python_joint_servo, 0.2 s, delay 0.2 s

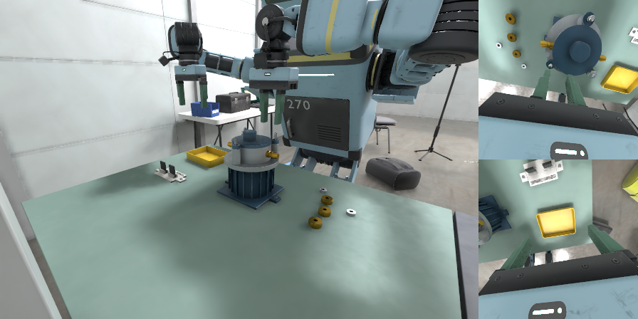R joints 141 62 -96 118 -74 97 -124, 429 -296 222, 0 0 -100, 0 -100 0, 110. L joints 129 19 -85 105 102 -95 86, 435 31 206, 0 -1 -100, 0 -100 1, 31. Torso joints 387. Base. Camera 915 335 311, -71 -61 -36, -65 76 -1
right.servo_j([2.461, 1.087, -1.682, 2.064, -1.297, 1.694, -2.158])
right.gripper.move(0.110)
left.servo_j([2.248, 0.340, -1.485, 1.829, 1.773, -1.662, 1.506])
left.gripper.move(0.031)
torso.move(0.387)
base.move(0.000, 0.000, 0.000)

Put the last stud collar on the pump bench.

right.servo_j([2.482, 1.085, -1.690, 2.062, -1.287, 1.695, -2.158])
left.servo_j([2.276, 0.126, -1.505, 1.638, 1.774, -1.637, 1.525])
torso.move(0.384)
